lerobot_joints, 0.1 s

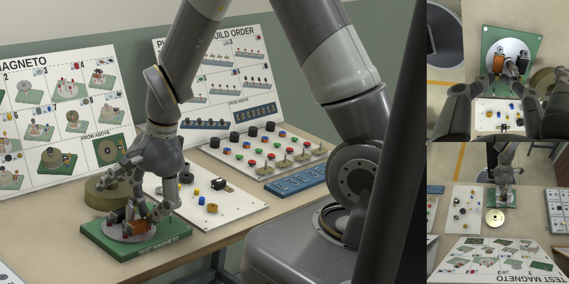R joints -18 30 -18 124 14 29 -28, 517 21 60, 7 0 -100, 99 8 7, 8, tips 0 -18 176, 30 116 164, 0 13 179, -30 119 162. Torso joints 789. Camera -412 871 778, 62 -68 -40, -70 -71 11
{"j1.pos": -18.4, "j2.pos": 30.0, "j3.pos": -17.8, "j4.pos": 123.8, "j5.pos": 14.1, "j6.pos": 28.5, "j7.pos": -28.1, "grip.pos": 5, "thumb_x.pos": 0.0, "thumb_y.pos": -18.1, "thumb_z.pos": 175.9, "index_x.pos": 30.3, "index_y.pos": 116.1, "index_z.pos": 163.7, "middle_x.pos": 0.0, "middle_y.pos": 13.3, "middle_z.pos": 178.7, "ring_x.pos": -30.3, "ring_y.pos": 119.5, "ring_z.pos": 161.7, "t1.pos": 789.0}

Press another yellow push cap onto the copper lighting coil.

{"j1.pos": -18.3, "j2.pos": 30.0, "j3.pos": -17.7, "j4.pos": 123.8, "j5.pos": 14.1, "j6.pos": 28.5, "j7.pos": -28.1, "grip.pos": 6, "thumb_x.pos": 0.0, "thumb_y.pos": -19.1, "thumb_z.pos": 175.9, "index_x.pos": 30.3, "index_y.pos": 115.7, "index_z.pos": 163.9, "middle_x.pos": 0.0, "middle_y.pos": 14.3, "middle_z.pos": 178.7, "ring_x.pos": -30.3, "ring_y.pos": 119.7, "ring_z.pos": 161.6, "t1.pos": 789.0}
